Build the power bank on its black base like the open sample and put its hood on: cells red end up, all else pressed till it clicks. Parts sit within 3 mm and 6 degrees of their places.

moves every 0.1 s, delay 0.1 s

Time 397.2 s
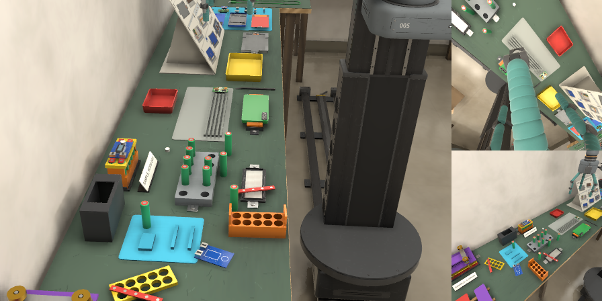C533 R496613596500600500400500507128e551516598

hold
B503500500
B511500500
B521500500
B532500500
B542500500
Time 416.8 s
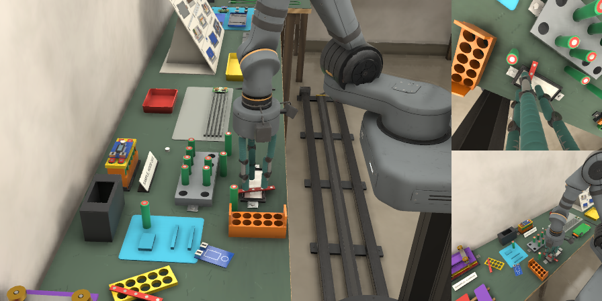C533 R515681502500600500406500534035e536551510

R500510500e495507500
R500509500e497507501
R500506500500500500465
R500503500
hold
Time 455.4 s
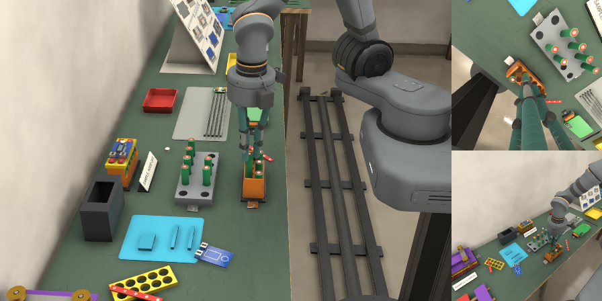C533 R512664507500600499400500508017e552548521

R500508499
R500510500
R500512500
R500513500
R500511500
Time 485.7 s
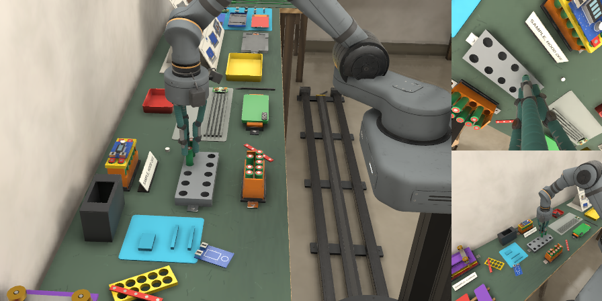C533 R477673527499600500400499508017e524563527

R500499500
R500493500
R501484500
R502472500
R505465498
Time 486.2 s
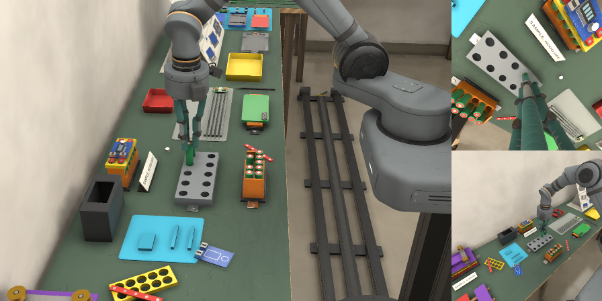C533 R477668527499600500400499508017e526561527

R519469492500500499500
R533478486
R542485483
R546490482
R547493482
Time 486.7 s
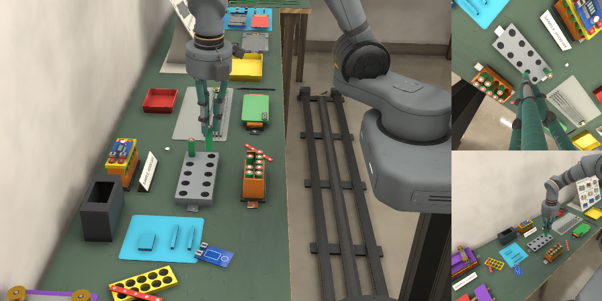C533 R492654521498600501400498508017e541551525

R544494482
R539497484
R532501487
R519506493
R507509497
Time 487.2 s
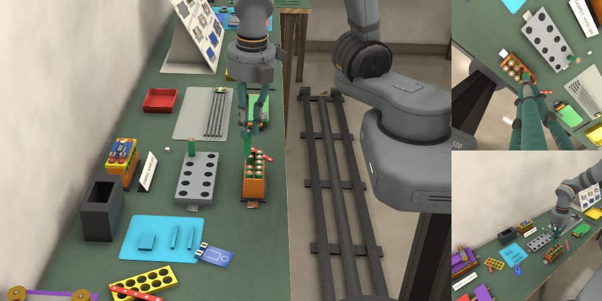C533 R512653513498600500400498508017e560545525

hold
hold
R501500500
hold
R500501500
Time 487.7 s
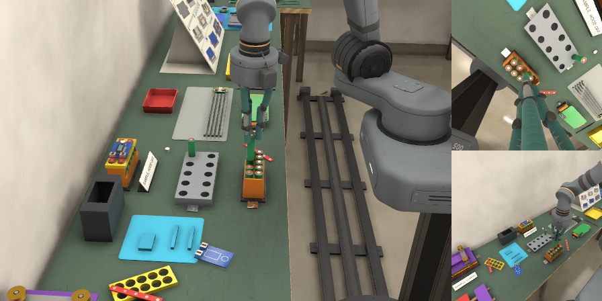C533 R513655512499600500400499508017e559545524

R499505499
R499511498
R499517498
R500521499
R501518500
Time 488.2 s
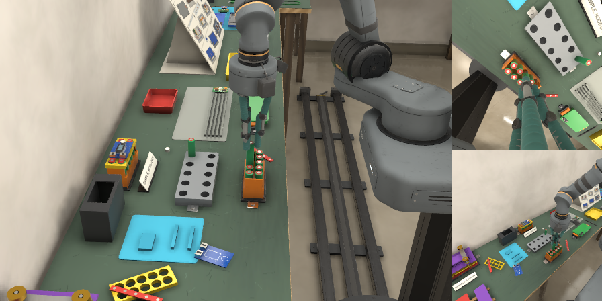C533 R513661512500600500400500508017e556546523

R500512500
R500508500
R500508500
R500509500e495505501
R500509500
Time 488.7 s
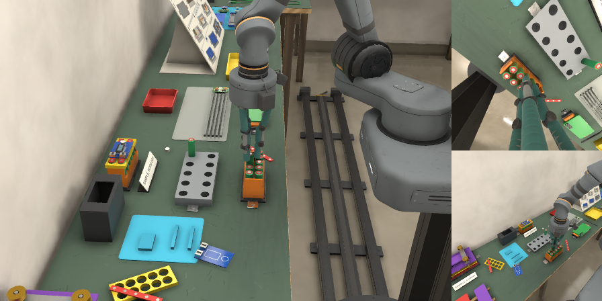C533 R513668512500600500400500508017e550548522

R500505500
R500502500
hold
hold
R500500500500500500510
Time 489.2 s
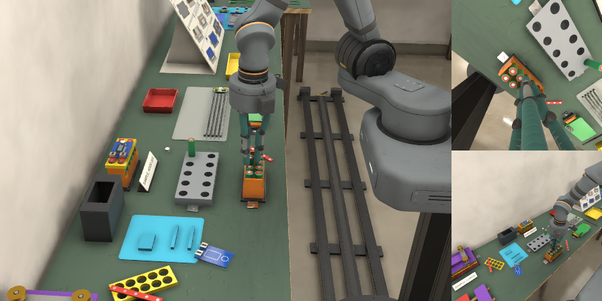C533 R513670512499600500400499508017e549549522

R500500500500500500507
hold
hold
R500499500
R498493501
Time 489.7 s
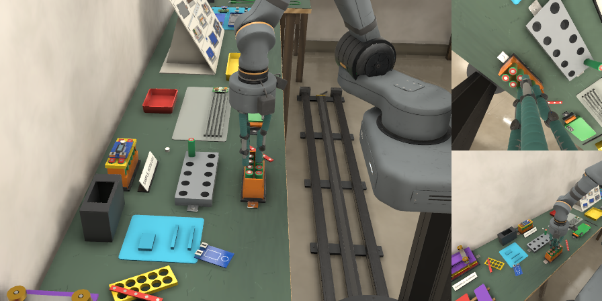C533 R513669512499600500400499508024e549549522

R494487504500500500506
R481488514
R467493524
R459497528
R457497529
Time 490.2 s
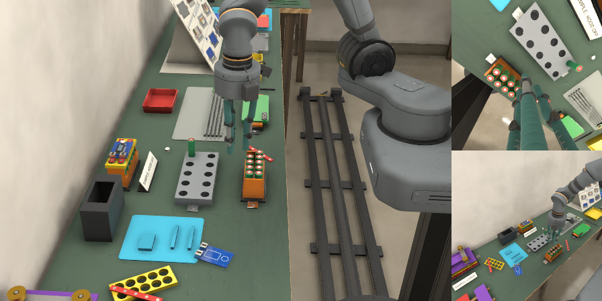C533 R503665519500600500400500508030e547550525

R457496530500500500500
R459496530
R463499526
R469502521
R482506512
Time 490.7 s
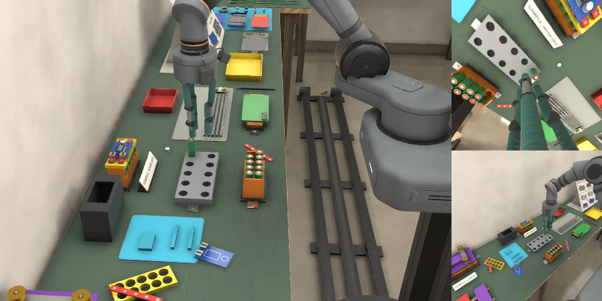C533 R481663535501600499400501508030e531557531

R493509505
R498506501
R500502500
hold
hold
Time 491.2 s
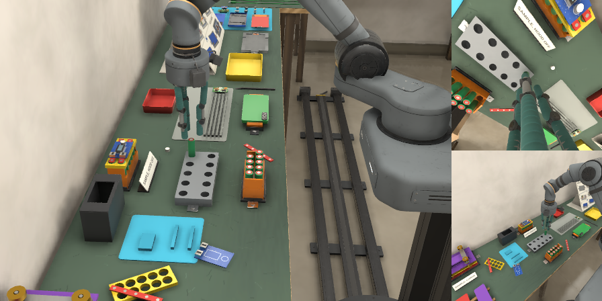C533 R477666537500600500400500508030e527561532

R500505501
R500510502501500500500
R501512501
R500511500
R500509500
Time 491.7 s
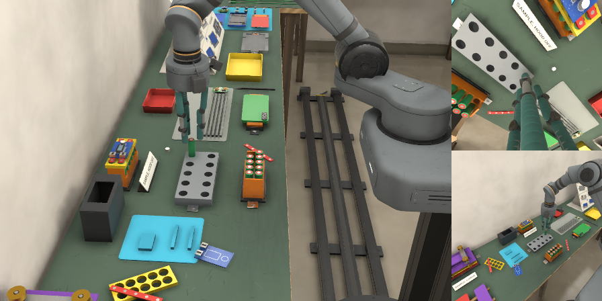C533 R478670537500600500400500508030e526562532

R500506500500500500470
R500504500
hold
hold
R500500500
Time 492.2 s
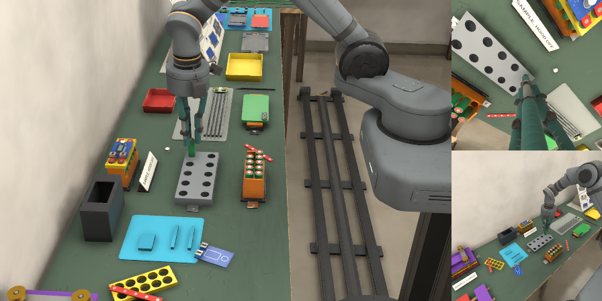C533 R477673537500600500400500508018e524563533

hold
hold
hold
R500499500
R500493500
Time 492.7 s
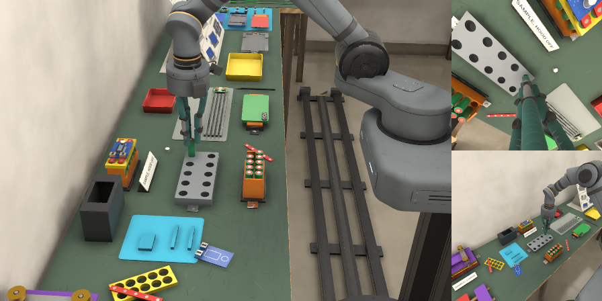C533 R477673537500600500400500508017e524563533

R500484500
R501473499
R505465498
R519469493
R534477487
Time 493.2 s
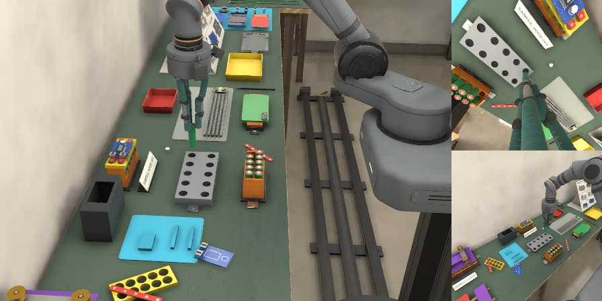C533 R479660537500600500400499508017e530558532

R542485484
R545490483
R545493483
R545494483
R540496485
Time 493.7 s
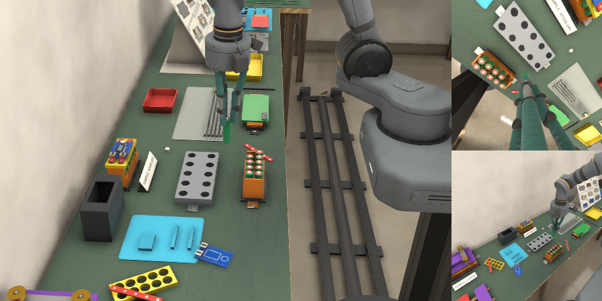C533 R505652527499600501400499508017e555546529

R531500488
R518506493
R507509497
R502506499
R501502500
